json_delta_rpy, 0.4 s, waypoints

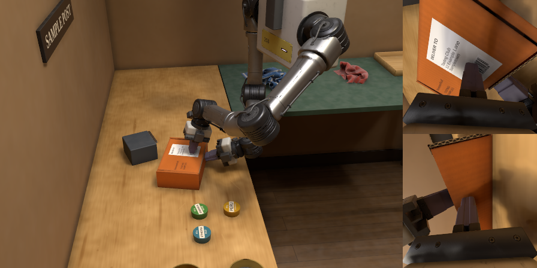R 387 39 52, 80 -49 -34, -29 18 -94, 0. L 442 8 86, 30 -7 -95, -92 23 -31, 0. Base. Camera 936 1308 985, -33 -79 -51, -92 39 -2

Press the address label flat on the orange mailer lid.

{"right": {"position": {"x": 1.3, "y": -1.4, "z": 0.3}, "rotation": {"roll": -0.1, "pitch": 0.0, "yaw": -0.1}}, "left": {"position": {"x": -16.6, "y": 10.0, "z": -5.4}, "rotation": {"roll": 0.9, "pitch": 0.8, "yaw": -0.3}}, "base": {"forward": -0.1, "left": 0.0, "turn_left": 0.0}}
